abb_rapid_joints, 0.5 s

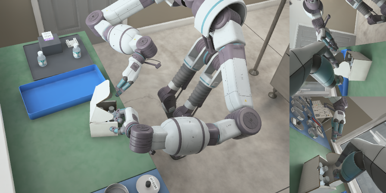R joints 83 20 -82 130 0 -87 42, 577 164 194, 59 -5 -80, 60 69 40, 1, tips 22 42 152, 24 73 154, 8 55 91. L joints 58 59 -26 91 127 -85 -126, 675 331 203, 44 -59 -68, 67 72 -19, 16, tips 21 -33 153, 23 -83 154, 9 -54 93. Torso joints 466. Base. Camera 1002 1073 1234, -36 -58 -73, -87 48 5
T_ROB_R: MoveAbsJ [82.7,20.3,-81.9,129.9,-0.1,-87.2,42.5], vmax, fine, tool0;
T_ROB_R: g_MoveTo 1.0;
T_ROB_R: Set_thumb [21.7,42.3,152.0];
T_ROB_R: Set_index [24.2,72.7,153.7];
T_ROB_R: Set_middle [8.2,54.6,91.3];
T_ROB_L: MoveAbsJ [58.4,58.8,-25.6,91.2,127.2,-85.2,-126.1], vmax, fine, tool0;
T_ROB_L: g_MoveTo 15.6;
T_ROB_L: Set_thumb [21.2,-32.5,152.9];
T_ROB_L: Set_index [22.8,-83.1,154.4];
T_ROB_L: Set_middle [8.6,-53.9,92.5];
Set_torso [466.4];
Set_base [0.0,0.0,0.0];

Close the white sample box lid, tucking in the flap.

T_ROB_R: MoveAbsJ [76.4,11.9,-78.0,124.2,-6.8,-101.8,55.9], vmax, fine, tool0;
T_ROB_R: g_MoveTo 6.2;
T_ROB_R: Set_thumb [21.4,38.4,153.3];
T_ROB_R: Set_index [23.8,77.2,155.4];
T_ROB_R: Set_middle [8.2,54.5,93.1];
T_ROB_L: MoveAbsJ [58.4,58.8,-25.7,91.1,127.0,-85.1,-126.0], vmax, fine, tool0;
T_ROB_L: g_MoveTo 15.4;
T_ROB_L: Set_thumb [21.5,-32.2,153.2];
T_ROB_L: Set_index [22.8,-82.9,154.7];
T_ROB_L: Set_middle [8.5,-54.2,92.3];
Set_base [0.2,-0.1,0.0];
